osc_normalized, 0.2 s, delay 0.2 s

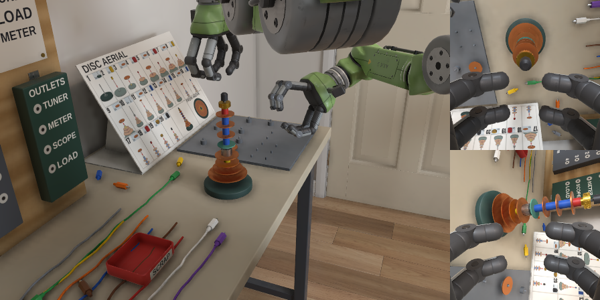R 544 -187 148, 28 87 -42, 38 30 88, 37, tips 18 -27 131, 18 26 130, -18 26 130, -18 -26 130. L 608 -64 260, 0 -1 -100, -29 96 0, 29, tips 18 22 130, 18 -22 130, -18 -22 130, -18 22 130. Base. Camera -74 488 520, 69 -57 -44, -65 -76 -4

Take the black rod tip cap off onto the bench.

[0.023, 0.063, -0.036, -0.137, -0.335, 0.171, 0.40, 0.000, 0.000, 0.000, 0.000, 0.000, 0.000, 0.000, 0.000, 0.000, 0.000, 0.000, 0.000, 0.000, 0.000, 0.000, 0.000, 0.000, 0.000, 0.54, 0.000, 0.000, 0.000, 0.000, 0.000, 0.000, 0.000, 0.000, 0.000, 0.000, 0.000, 0.000, 0.000, 0.000, 0.000]
